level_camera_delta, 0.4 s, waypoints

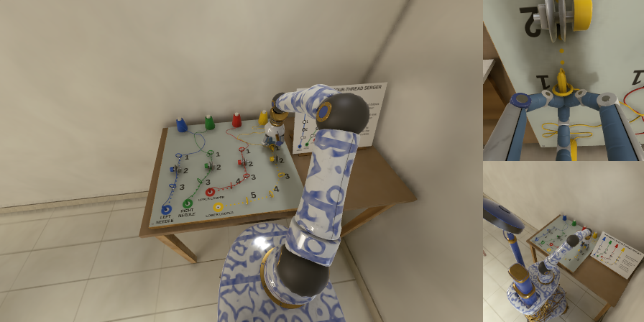R 147 626 613, -2 99 13, -90 -7 43, 0, tips 0 -7 133, 8 4 133, -6 4 132. Base. Head -6 51. Camera 1426, 0 78 62, 100 0 0

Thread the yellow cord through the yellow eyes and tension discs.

R501500498525495503500t500503497i497496497m503498498 B500499500 E501500
